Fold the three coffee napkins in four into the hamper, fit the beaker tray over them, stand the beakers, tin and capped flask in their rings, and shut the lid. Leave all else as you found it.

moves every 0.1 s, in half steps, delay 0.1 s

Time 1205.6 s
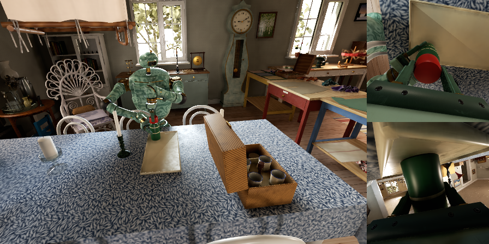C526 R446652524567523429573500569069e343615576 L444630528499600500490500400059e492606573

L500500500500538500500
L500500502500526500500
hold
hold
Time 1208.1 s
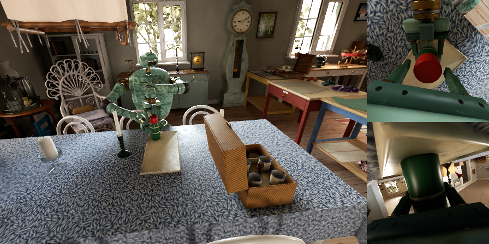C526 R446652523567523429573500569069e343615576 L443631529499600500583500556080e499584574

L500498502502392500500
L498498502502392500500
L500498502502390500500
L500496502502390500500
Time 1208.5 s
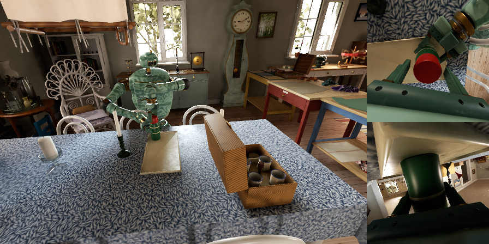C526 R446652523567523429573500569069e343615576 L443631528499600501506499600080e498576575

L498496502500392500500
L498498502500392500500e490464508
L500498504502392500500
L500498504502392502500
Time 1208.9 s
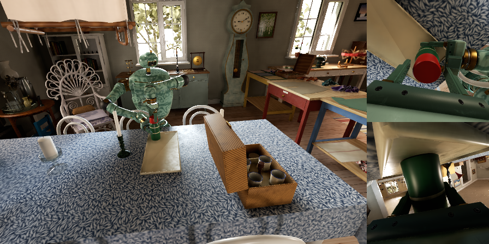C526 R446652523567523429573500569069e343615576 L443631528499600500432499573080e497569577

L500498502500392500500
L500498502502392500500e492478506
L500496502502390500500e498492502
L500498502500394500500e502498500
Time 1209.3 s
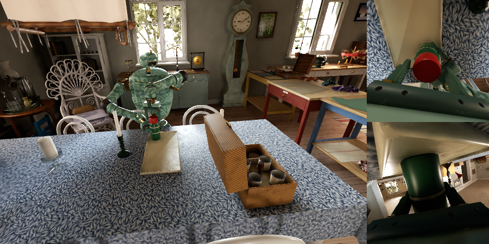C526 R446652523567523429573500569069e343615576 L443631528499600501400499500080e495565578

L500498502500428500500
L500496502500470500500
hold
hold
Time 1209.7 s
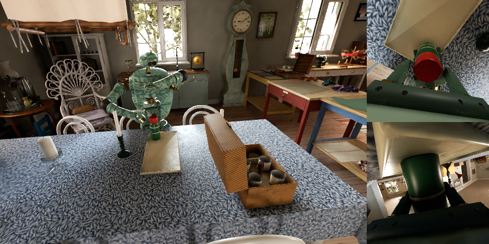C526 R446652523567523429573500569069e343615576 L443630528499600500409500458080e495564579

L500500502500502500460
L500500502500502500460
L500498502500500500460
L498498502500500500490
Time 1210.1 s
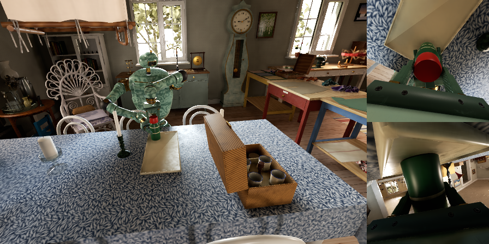C526 R446652523567523429573500569069e343615576 L443631528500600500409500459059e495564578

L498498502500500502490
L498498502500500502490
hold
hold
hold
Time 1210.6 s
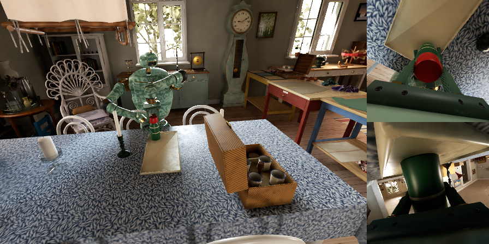C526 R446652523567523429573500569069e343615576 L443631528500600501409500459059e495564578

hold
L498498502500504500500
L498500502500516500500
L500502502500526502500
L500502502500528502500
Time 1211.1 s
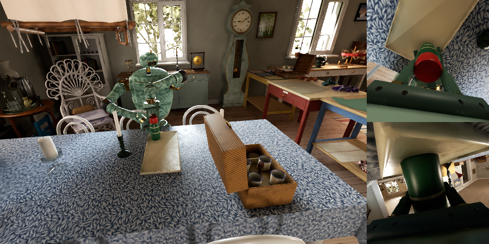C526 R446652523567523429573500569069e343615576 L443631528500600501405500468059e495565578

L500502502500528502500
L498500502500528500500
L498502502500528500500
L500502502500528500500
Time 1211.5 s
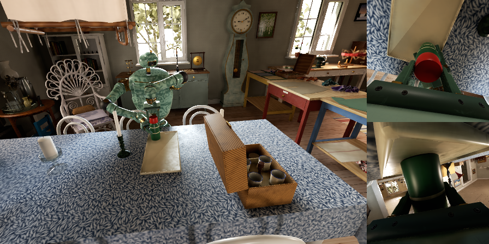C526 R446652523567523429573500569069e343615576 L443631528500600501401500486059e496567578

L500502502500530502500
L500500502500530502500
L500500502500528500500
L498502502500528500500
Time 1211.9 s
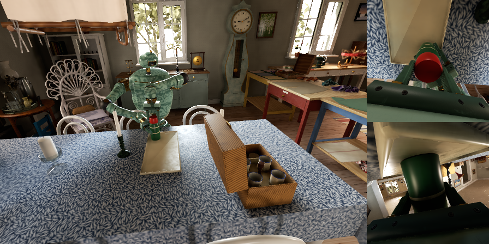C526 R446652523567523429573500569069e343615576 L443631528500600501400499507059e497569577

L498502502500530500500
L500500502500530500500
L500502502500528500500
L500502502500528500500
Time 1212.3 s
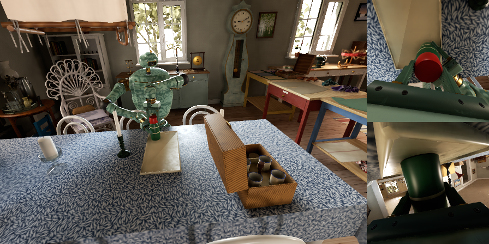C526 R446652523567523429573500569069e343615576 L443631528500600501405500530059e497571576

L500500502498528500500
L500500502500528500500
L500502500500530500500
L500502500500530500500
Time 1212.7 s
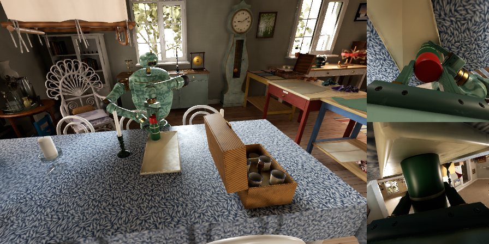C526 R446652523567523429573500569069e343615576 L443631528500600501412499547059e498572576

L500502502498528500500
L500500502498528500500
L500500500498528500500
L500502500500528500500
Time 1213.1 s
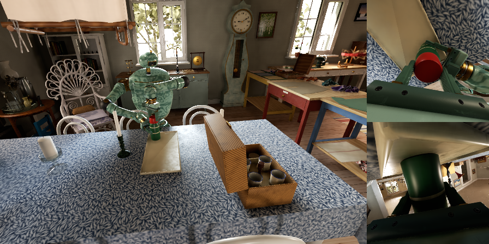C526 R446652524567522429573500569069e343615576 L443631529500600501424499565059e498574576

L500502500498528500500
L500500502498528500500
L500500502498528500500
L500500500498528500500
